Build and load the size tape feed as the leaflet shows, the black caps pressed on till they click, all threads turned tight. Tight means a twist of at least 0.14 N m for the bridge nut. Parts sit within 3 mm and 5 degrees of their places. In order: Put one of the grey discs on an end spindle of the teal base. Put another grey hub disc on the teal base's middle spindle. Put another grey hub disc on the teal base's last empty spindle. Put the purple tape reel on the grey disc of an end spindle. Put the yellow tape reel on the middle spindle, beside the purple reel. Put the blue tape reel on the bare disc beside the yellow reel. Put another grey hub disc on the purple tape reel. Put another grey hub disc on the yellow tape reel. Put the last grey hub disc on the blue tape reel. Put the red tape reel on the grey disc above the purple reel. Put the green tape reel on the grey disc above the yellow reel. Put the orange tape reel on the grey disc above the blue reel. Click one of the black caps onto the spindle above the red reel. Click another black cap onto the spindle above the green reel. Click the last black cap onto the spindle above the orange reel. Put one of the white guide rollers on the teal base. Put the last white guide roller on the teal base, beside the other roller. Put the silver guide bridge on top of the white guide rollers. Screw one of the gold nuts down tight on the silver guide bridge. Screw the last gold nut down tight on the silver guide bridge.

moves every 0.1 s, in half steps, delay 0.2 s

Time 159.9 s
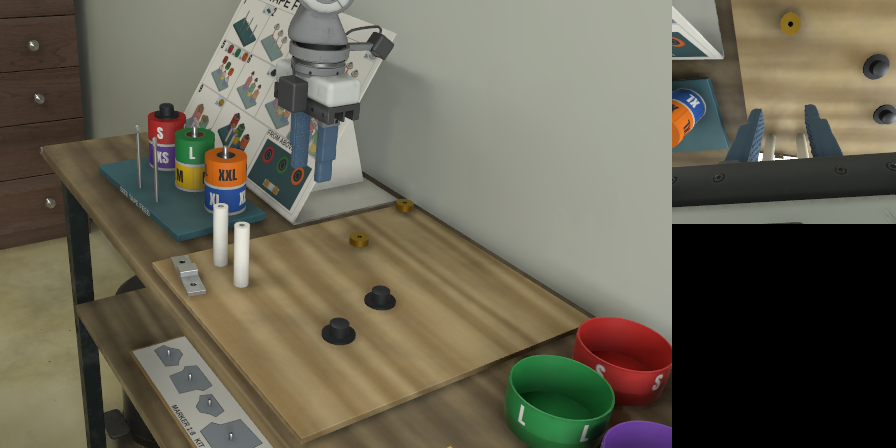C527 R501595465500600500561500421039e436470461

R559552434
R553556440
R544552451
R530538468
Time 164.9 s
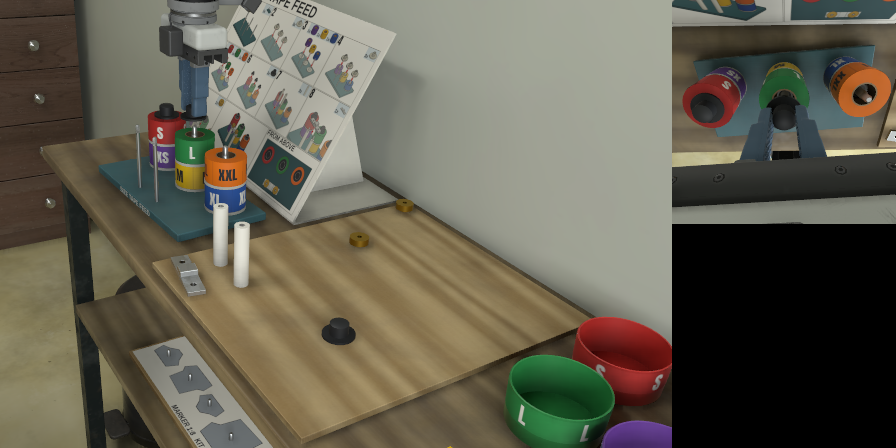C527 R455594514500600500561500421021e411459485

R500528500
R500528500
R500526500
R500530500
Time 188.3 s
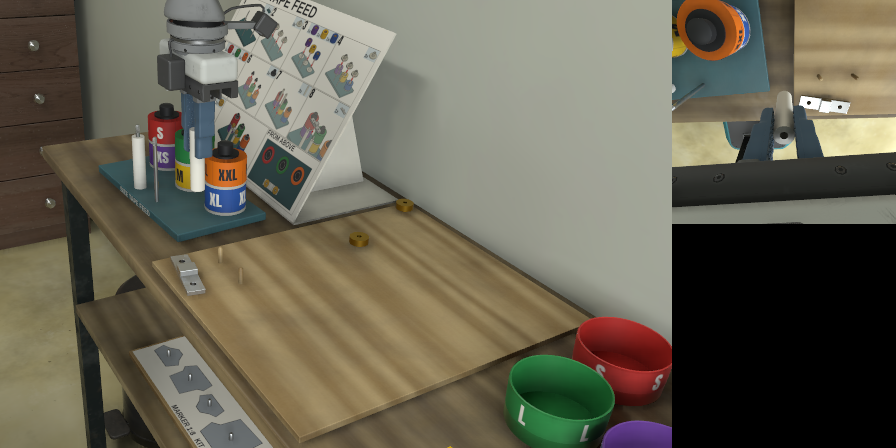C527 R462591472500600499561499421018e413455463

R447474572
R453478564
R464482553
R471486542
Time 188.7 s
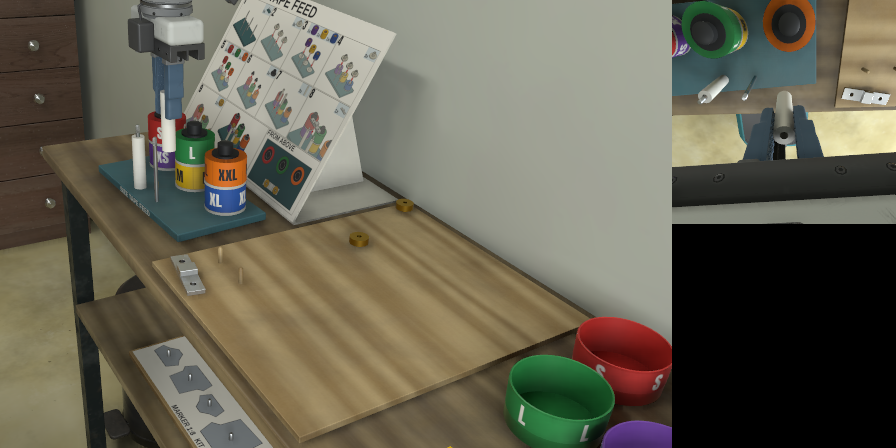C527 R450585488500600500561499421018e401451468

R481490529
R488494516
R496496507
hold
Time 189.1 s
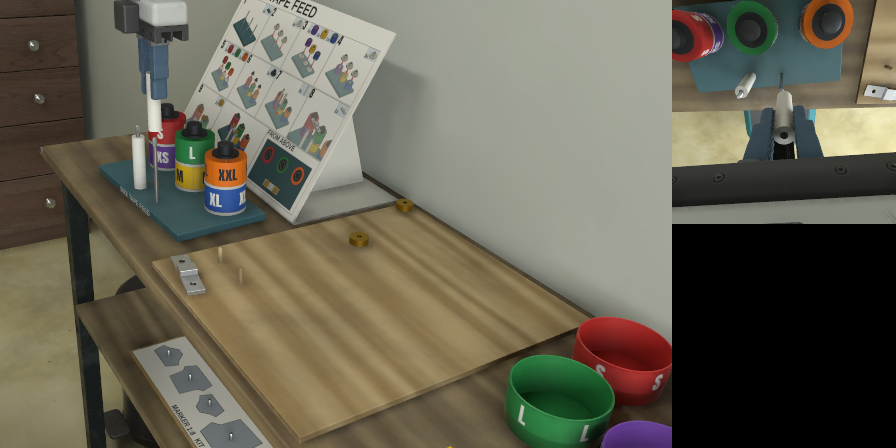C527 R445582497500600500561500421018e396450470

hold
hold
R500508500
R499516498
R502520499
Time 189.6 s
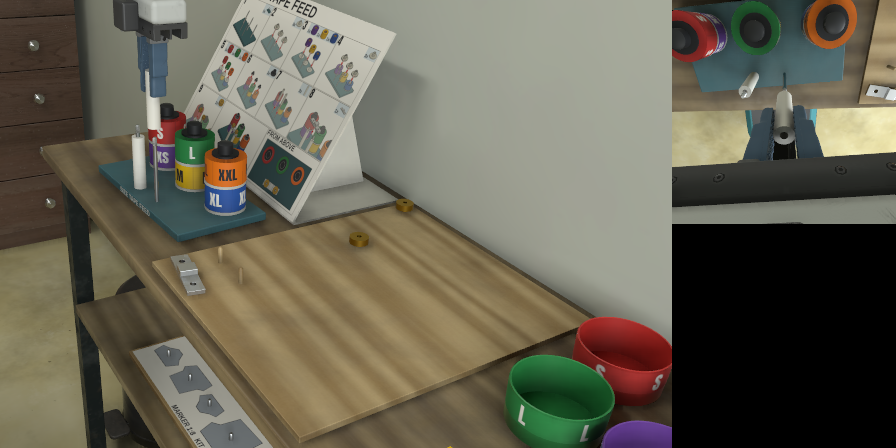C527 R444582497500600500561500421018e395450470

R502522499
R500526500
R500534500
R500552500
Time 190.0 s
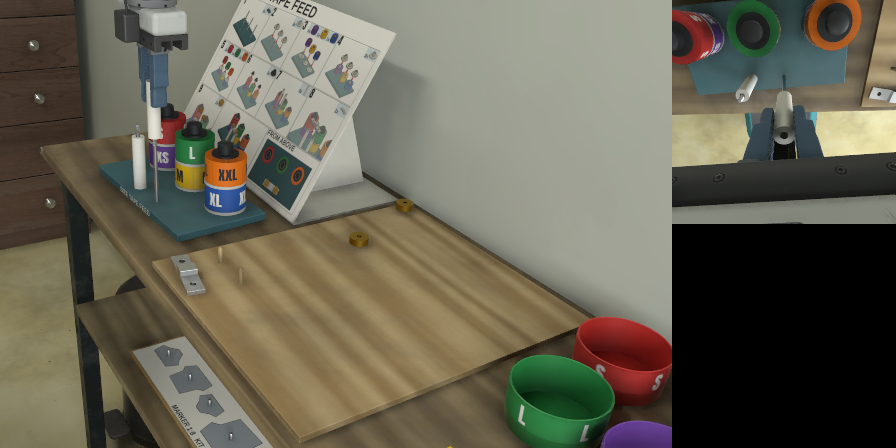C527 R445586497500600500561500421018e399451472

R500570500
R500576500
R500572500
R500554500501500498500
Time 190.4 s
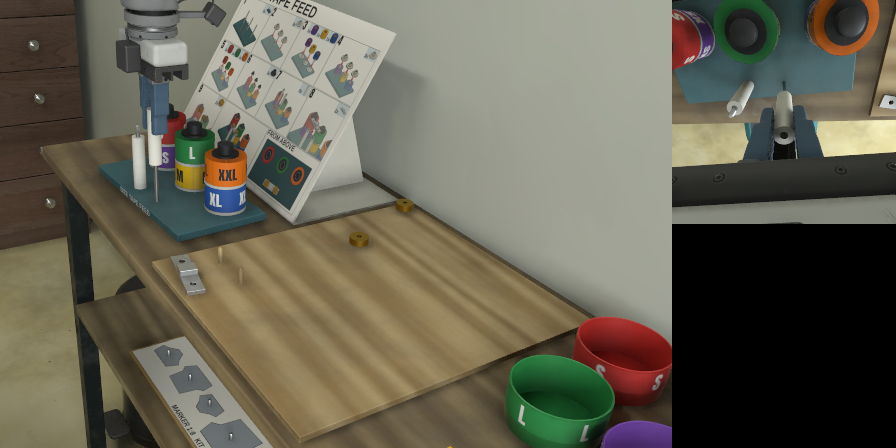C527 R445597497500600500561500421018e409456478

R500532500
R498514501
hold
R500500500
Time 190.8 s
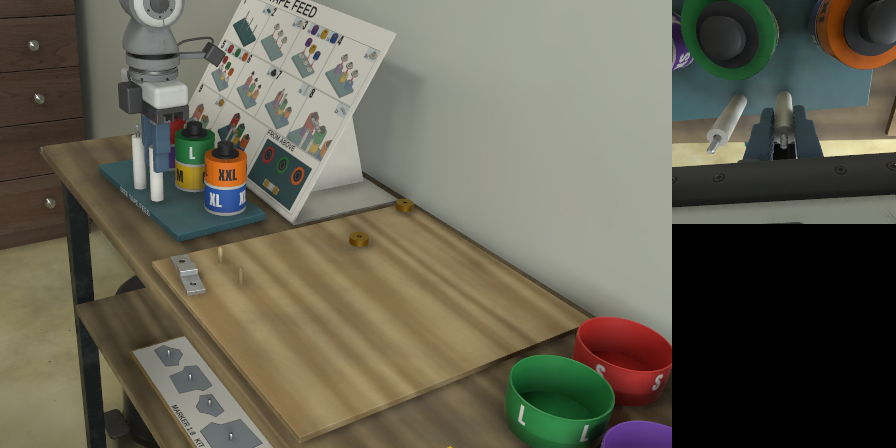C527 R445610497501600501561500421018e419463483

hold
R500500500500500500514
hold
hold
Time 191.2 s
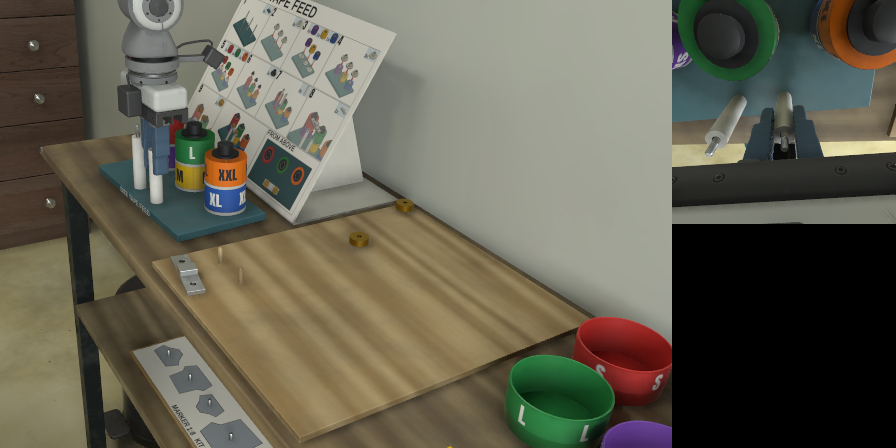C527 R445610497501600501561500421018e420463484

hold
hold
hold
R500484500
R502464499
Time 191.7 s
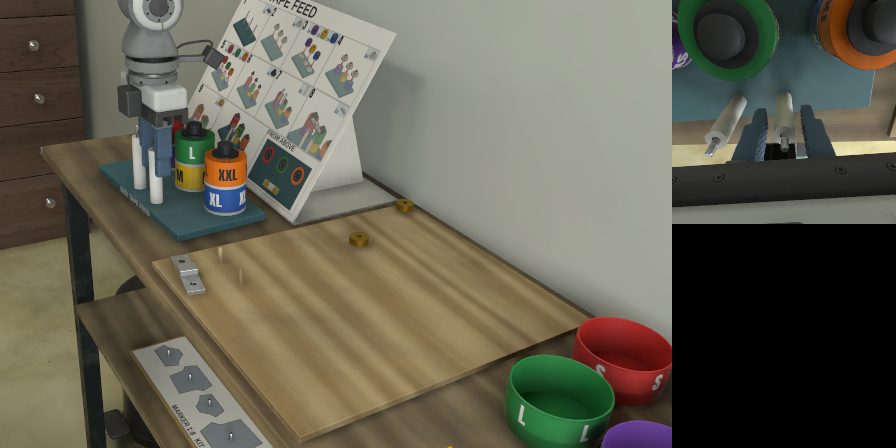C527 R445610497501600500561500421032e420463484

R502436493500502500500
R507420481501506502500
R519430452501508502500
R532452426500510500500
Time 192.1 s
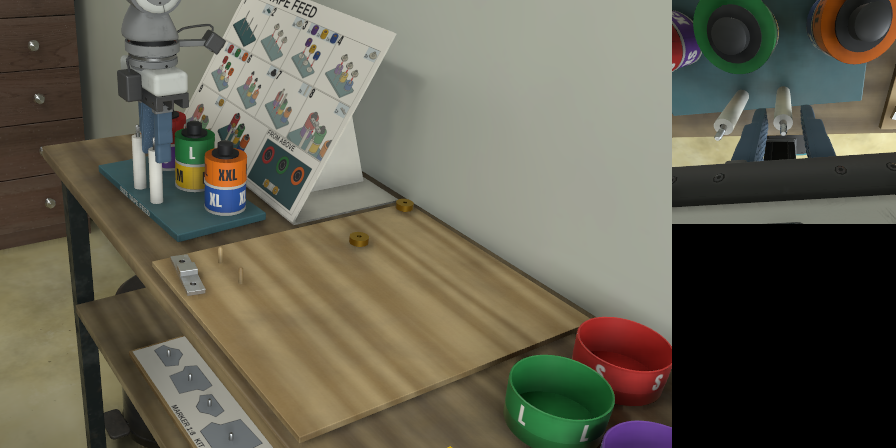C527 R445605497501600500561500421032e413458480

R537480409498512501500
R538504405498512501500
R538526405498510501500
R537542409498510501500
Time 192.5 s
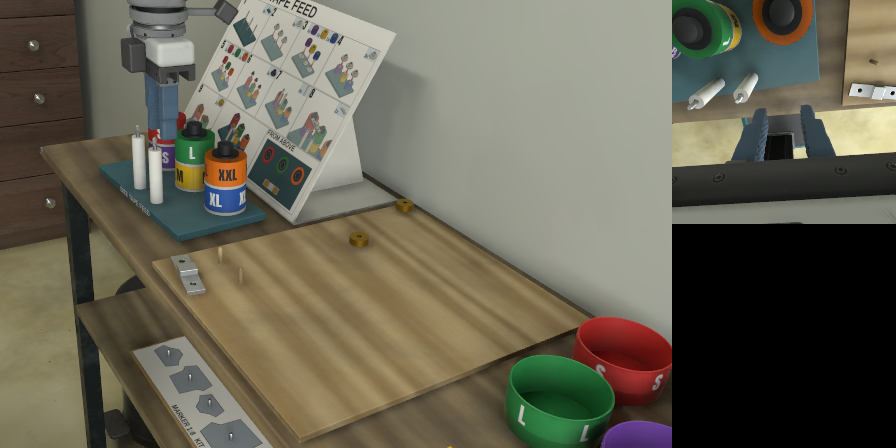C527 R450591485500600501555501417032e406453468

R535556414498512501500
R531566422498512499500
R527566431499510498500
R524560441500508500500
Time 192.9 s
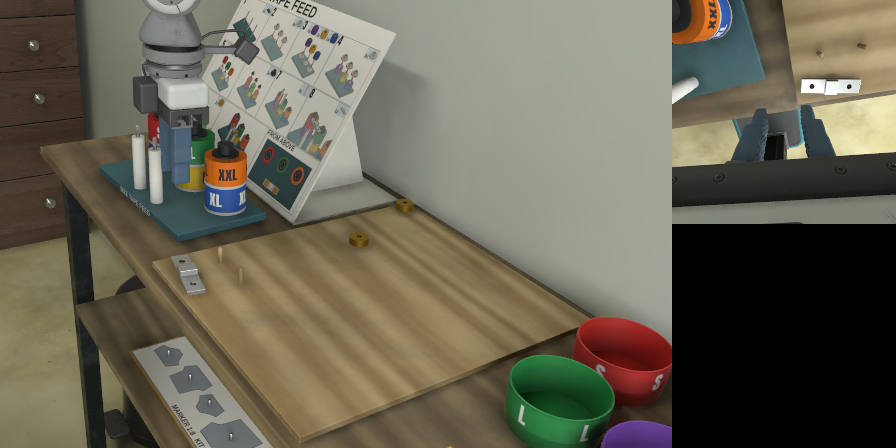C527 R459599463500600501547501412032e418458460

R516544457498506501500
R509528474498504499500
R503512489
hold
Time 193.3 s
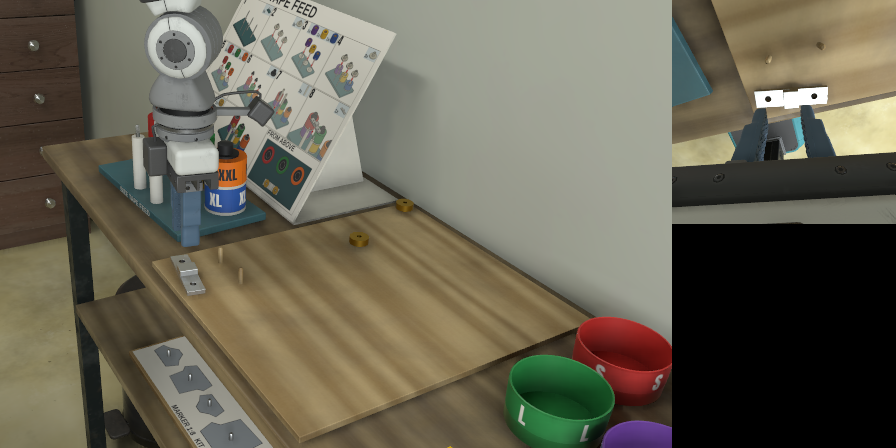C527 R463611450500600501542501409032e431466452

hold
hold
R501514502
R501528502
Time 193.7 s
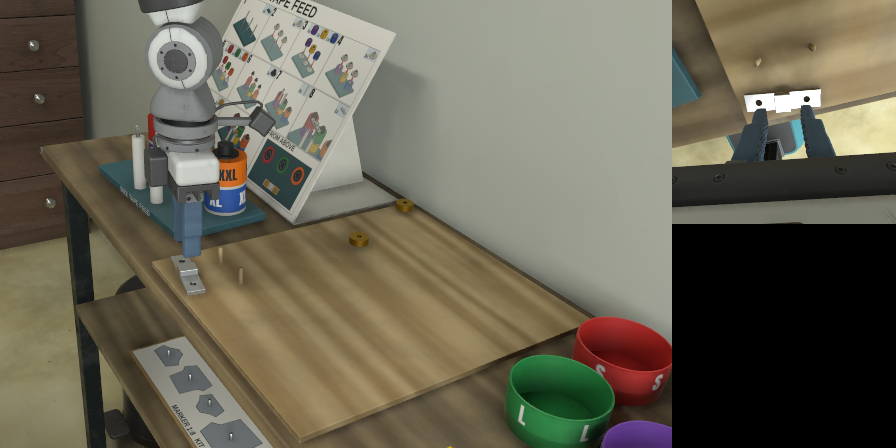C527 R464613448500600500541500409032e432467451

R500536500
R498536501500500500480
R498524501
R500510500
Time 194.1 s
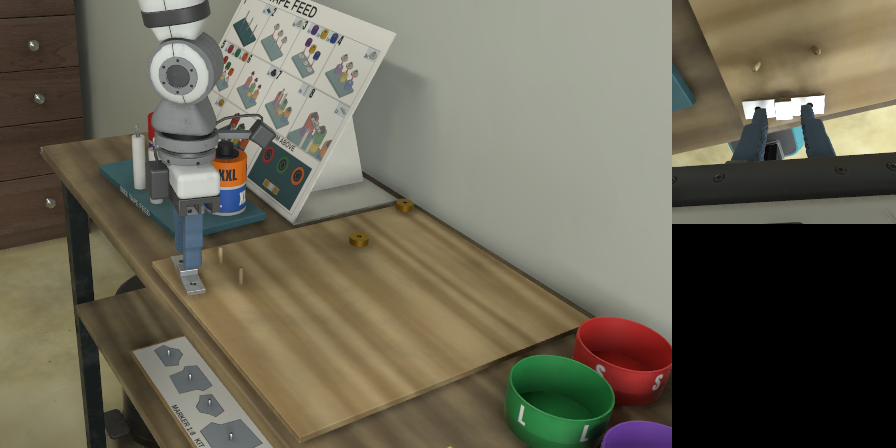C527 R464618449500600500541500409032e437471451

hold
hold
hold
hold
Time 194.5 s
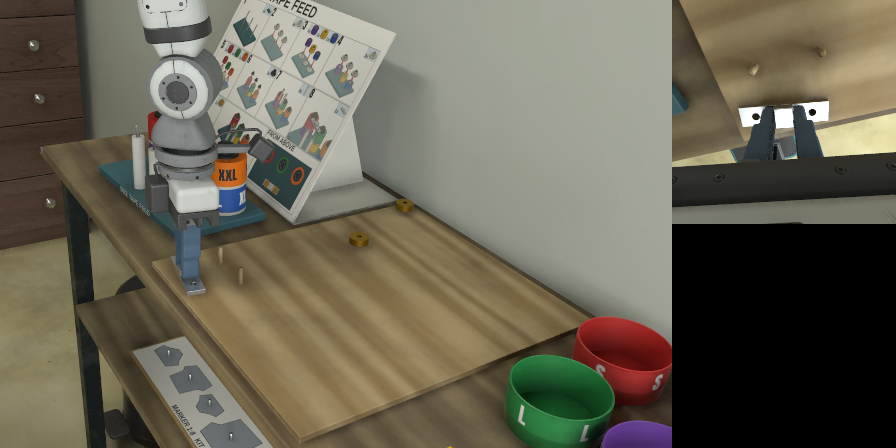C527 R464621449500600500541500409017e439473451

R500484500
R497462505
R489438524500494500500
R480422544500490500500
R470426566500490500500
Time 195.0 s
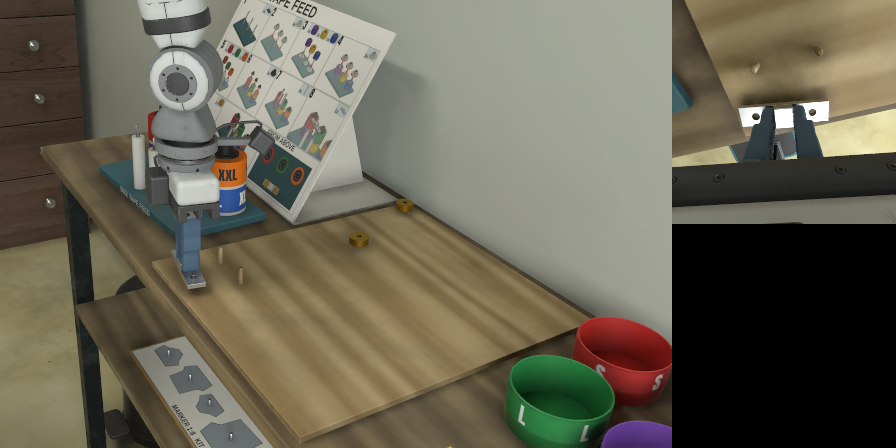C527 R464619449500600500541500409017e436470452

R462438582501490502500
R458448590501488502500
R457454594502488501500
R455458595502488499500
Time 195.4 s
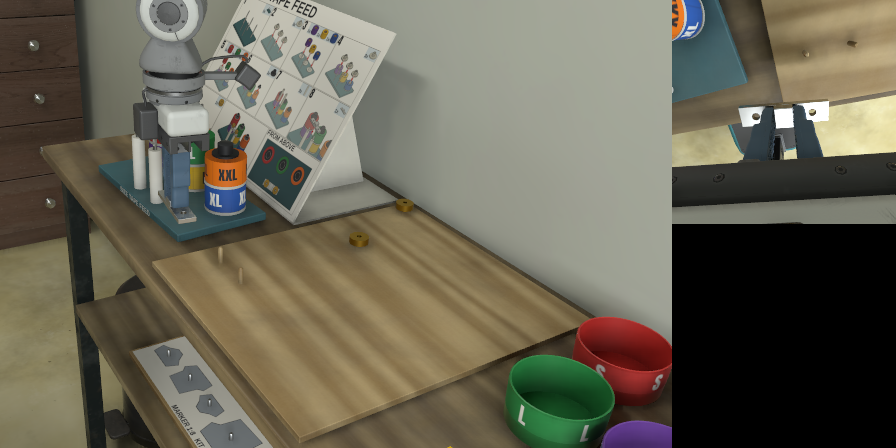C527 R459604460501600499546499411017e420459460

R455462595500490500500
R459474594501490502500
R462486589502490501500
R468498574502492501500
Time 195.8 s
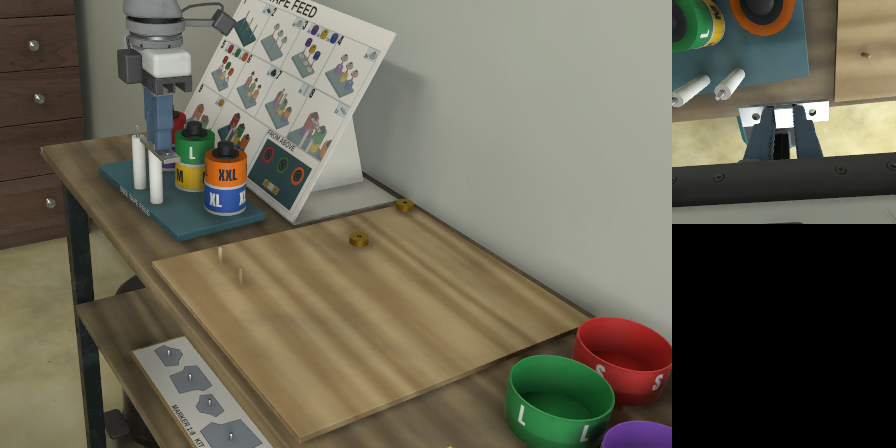C527 R449593483501600499555499416017e406453469

R474504558501494502500
R482506539500496500500
R490506524
hold
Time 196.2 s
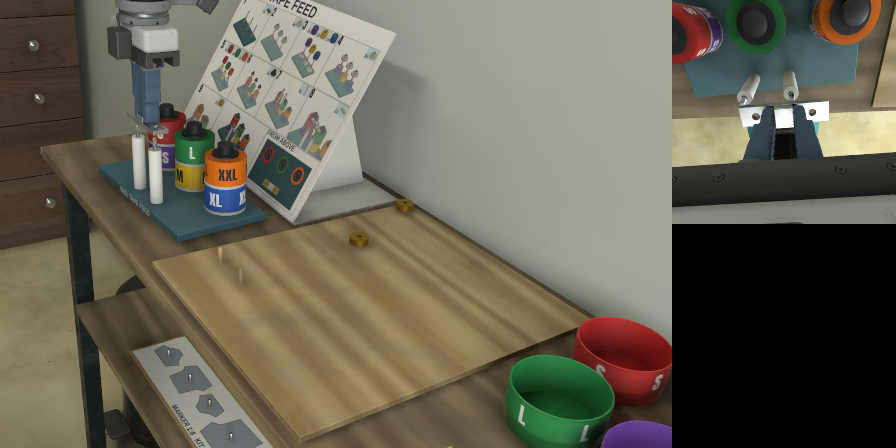C527 R441592499500600499560500420017e402453476

hold
R500500500
hold
R500500500
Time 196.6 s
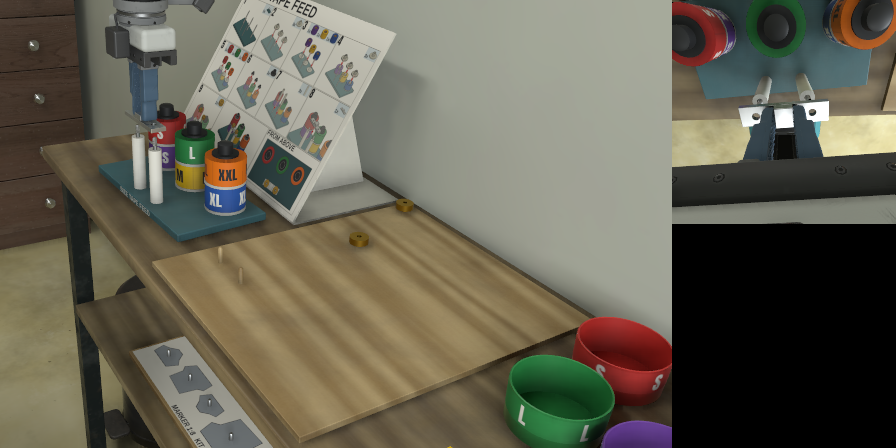C527 R440592502500600500561499420017e402453478

R500506500
R500512500
R500516500
R500516500
R500514500
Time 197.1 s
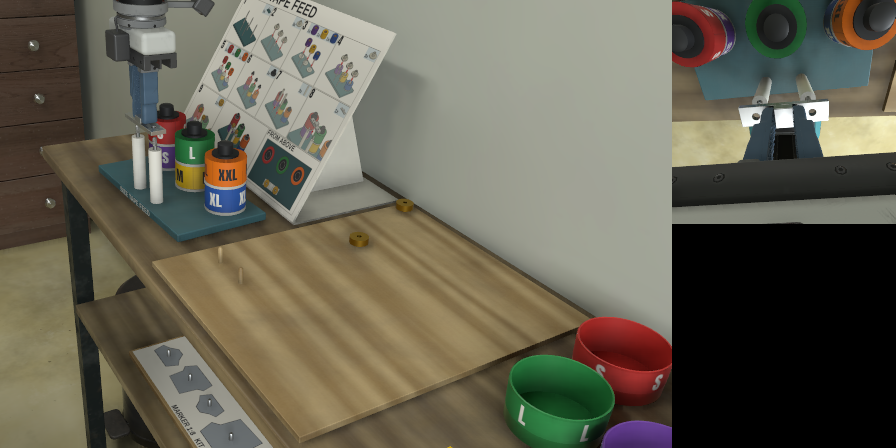C527 R440594503500600500561500420017e403454478

R500512500
R500508500
hold
hold
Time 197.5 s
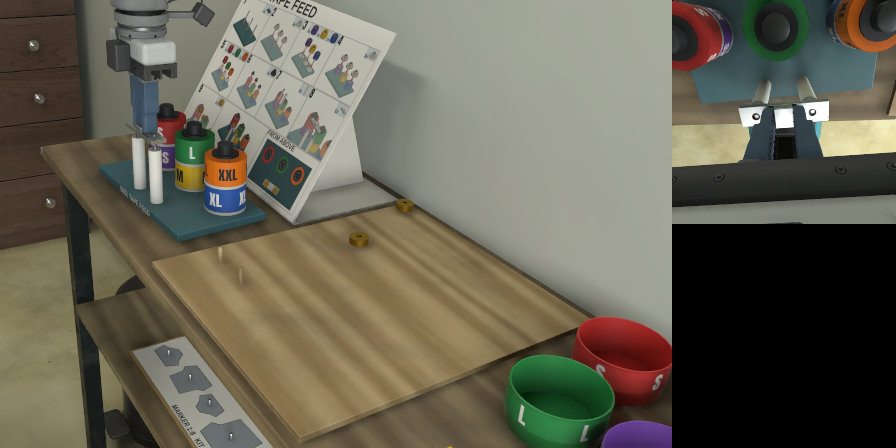C527 R440597503500600500561499420017e406455480

hold
R500504500
R500510500
R500512500
R500510500
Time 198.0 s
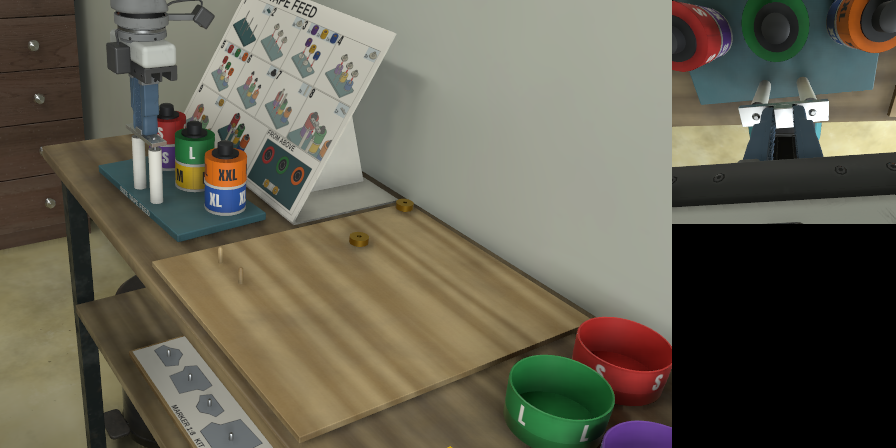C527 R440598503500600500561499420017e406456481

R500506500
hold
hold
R500502500500498500510
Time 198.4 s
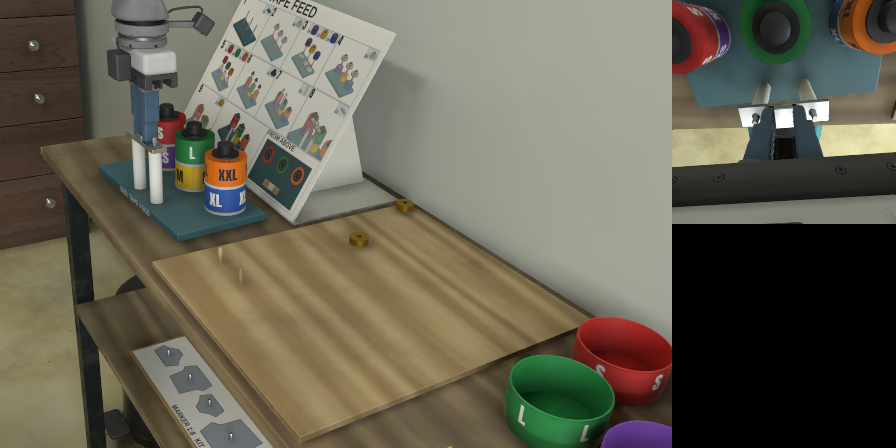C527 R440600503500600500561500420017e408457482

R500502500500498500508
hold
hold
hold
hold
